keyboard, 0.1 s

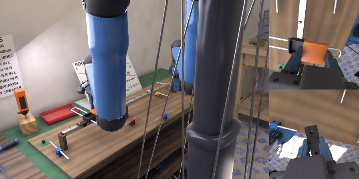R 210 528 1278, 0 100 0, 31 0 95, 27. L -184 509 1016, -1 100 6, 71 5 -70, 56. Base. Camera 666, -2 38 92, 100 4 0

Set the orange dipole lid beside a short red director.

R> x26 L> d22 f2 s1 x10
